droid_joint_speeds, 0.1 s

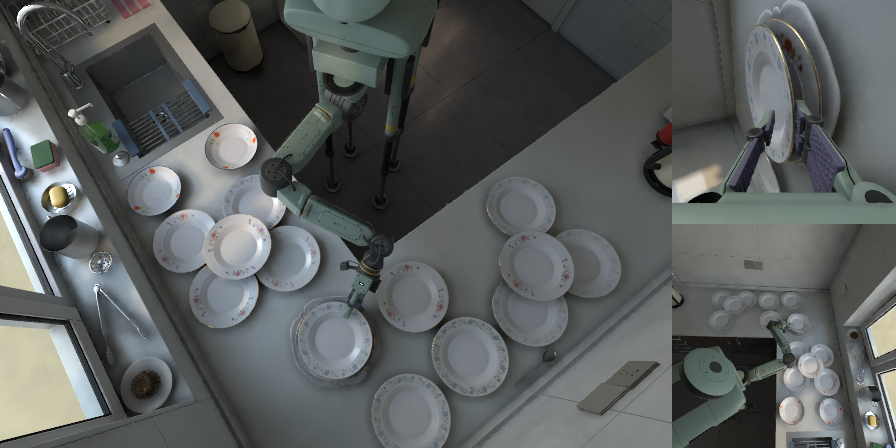R joints 18 97 -98 106 40 -87 10, 833 248 863, 81 -10 -58, -57 7 -82, 23. Torso joints 605. Base. Camera 942 307 2053, -28 -16 -95, -37 93 -5

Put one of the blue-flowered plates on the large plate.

[0.00, -0.03, 0.26, -0.24, 0.59, 0.00, -0.39, 0.81, 0.000, 0.000, 0.000, 0.00]
